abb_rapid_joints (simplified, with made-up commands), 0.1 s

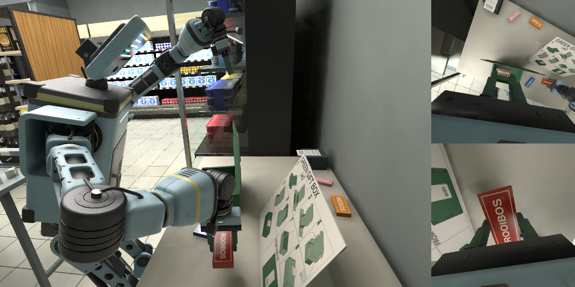R joints 92 69 -91 111 -102 77 -34, 418 -371 79, 1 0 -100, -98 22 -1, 56. L joints 139 8 -80 51 -84 108 -144, 573 82 535, 25 -4 -97, -16 -99 0, 25. Torso joints 466. Base. Camera 338 -903 604, 14 93 -35, 98 -18 -7
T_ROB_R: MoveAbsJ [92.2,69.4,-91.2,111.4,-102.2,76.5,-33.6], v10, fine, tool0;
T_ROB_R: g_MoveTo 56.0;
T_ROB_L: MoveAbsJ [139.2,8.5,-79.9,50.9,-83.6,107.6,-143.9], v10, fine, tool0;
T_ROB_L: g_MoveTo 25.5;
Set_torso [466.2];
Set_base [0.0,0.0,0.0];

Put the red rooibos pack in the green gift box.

T_ROB_R: MoveAbsJ [95.9,70.1,-88.0,116.2,-98.8,82.7,-31.6], v300, fine, tool0;
T_ROB_R: g_MoveTo 46.1;
T_ROB_L: MoveAbsJ [139.1,8.5,-79.9,50.9,-83.6,107.6,-143.9], v10, fine, tool0;
Set_base [0.1,-0.2,0.0];
